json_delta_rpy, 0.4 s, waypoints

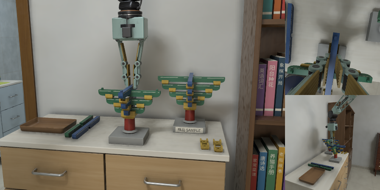R 816 -420 211, 0 -1 -100, 0 -100 1, 15. Camera -260 -678 378, 96 19 -19, 20 -98 -1

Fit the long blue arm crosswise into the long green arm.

{"arm": {"position": {"x": 0.1, "y": 0.0, "z": -9.4}, "rotation": {"roll": 0.0, "pitch": -0.1, "yaw": 0.0}, "grip": 0.00}}
